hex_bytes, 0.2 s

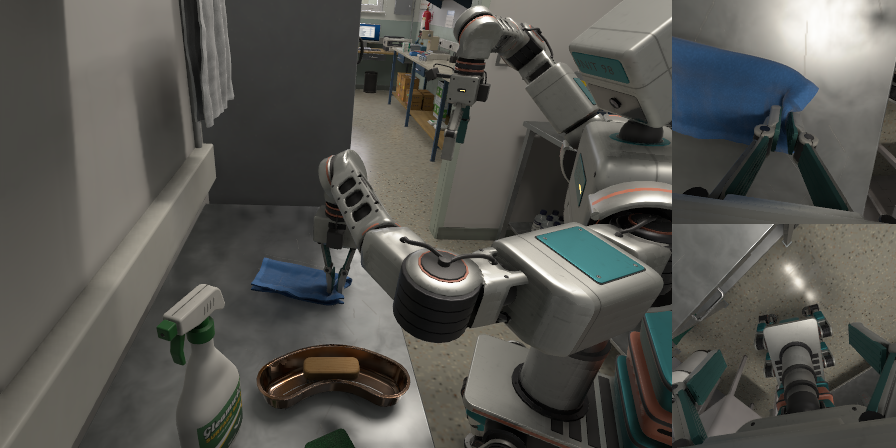R 302 299 954, 0 100 0, 43 0 90, 144. L 31 550 728, 0 100 0, 98 0 -22, 9. Camera 1474, 3 48 88, 100 -6 0

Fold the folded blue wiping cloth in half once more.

8007FF8008008008000007FB7266E3800800800F80
